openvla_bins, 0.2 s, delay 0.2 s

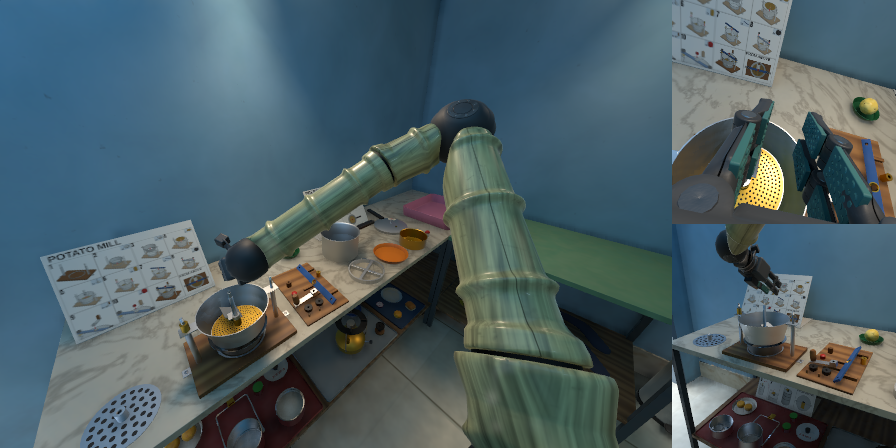R -293 126 644, -51 23 83, 79 -27 56, 32. Camera 674, 0 -90 -45

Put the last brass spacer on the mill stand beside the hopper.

154 125 165 127 154 142 73
